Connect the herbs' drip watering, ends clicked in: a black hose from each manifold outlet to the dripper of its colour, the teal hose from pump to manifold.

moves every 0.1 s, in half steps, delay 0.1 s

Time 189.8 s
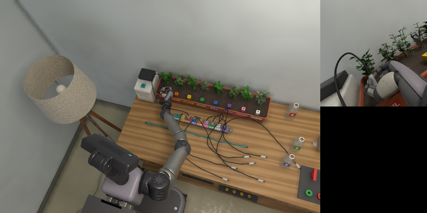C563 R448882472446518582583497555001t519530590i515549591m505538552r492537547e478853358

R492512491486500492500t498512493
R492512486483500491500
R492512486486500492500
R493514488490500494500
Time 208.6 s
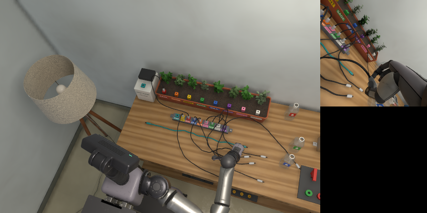C563 R551863355521598505547486587003t514527591i516548591m506537553r492535547e507823262

R507430512531520533500
R504436511531520533500
R503440510531522533500
R503442510531522533500
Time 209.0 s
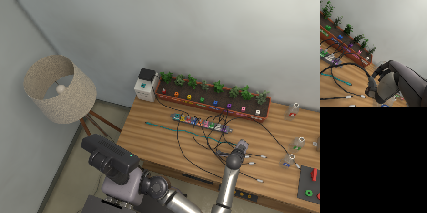C563 R552852358504598521560481578003t514527591i516548591m506537553r492536547e507824262

R505444509531520533500
R505448509531520533500
R505450509531520533500
R504452507531520533500
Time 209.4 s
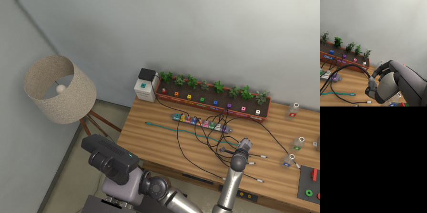C563 R553843359489592538572481567003t514527591i516548591m506537553r492536547e507826262

R504452507531520533500
R504452507531520533500
R502452508531520533500
R502454508531520533500
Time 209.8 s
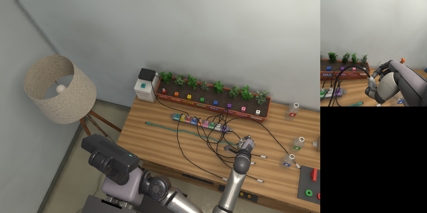C563 R553835361478580556582485554003t514527591i516548591m506537553r492536547e507827262

R501454509531520533500
R502454508531522533500
R501454509530520531500
R501458509528518528500
